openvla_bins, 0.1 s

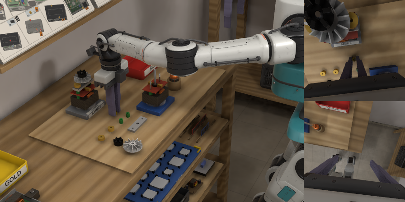R 302 -309 1863, 3 84 54, 46 -49 74, 128. L -125 32 1689, 2 84 53, 50 -47 73, 16. Base. Camera 955, -3 -84 -54

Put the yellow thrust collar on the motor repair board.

128 128 128 128 128 128 255 128 128 128 128 128 128 62 128 128 128
